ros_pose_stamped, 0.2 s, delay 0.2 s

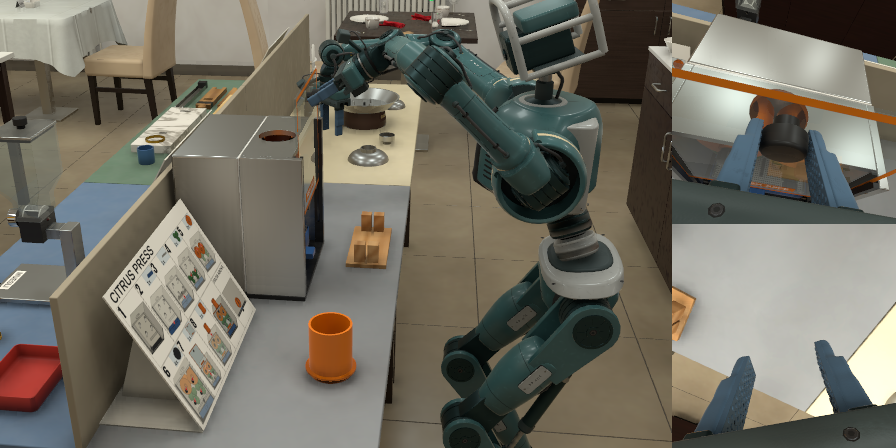R 539 -388 1000, 0 -2 -100, 70 -72 1, 51. L 522 -1 1195, 83 -1 -55, -1 -100 1, 35. Base. Camera 251 1732 1685, 12 -90 -41, -99 -13 -1
right_pose: {position: {x: 0.5391, y: -0.3883, z: 0.9995}, orientation: {x: 0.927, y: 0.376, z: -0.002, w: 0.009}}
right_gripper: {position: 0.0512}
left_pose: {position: {x: 0.5224, y: -0.0012, z: 1.1947}, orientation: {x: 0.882, y: -0.001, z: 0.472, w: 0.006}}
left_gripper: {position: 0.0351}
base: {forward: 0.0000, left: 0.0000, turn_left: 0.000}

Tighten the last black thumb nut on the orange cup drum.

right_pose: {position: {x: 0.5392, y: -0.3883, z: 0.9991}, orientation: {x: 0.927, y: 0.376, z: -0.003, w: 0.009}}
left_pose: {position: {x: 0.5225, y: -0.0006, z: 1.1222}, orientation: {x: 0.882, y: -0.001, z: 0.471, w: 0.005}}
left_gripper: {position: 0.0000}
base: {forward: 0.0001, left: -0.0002, turn_left: 0.000}
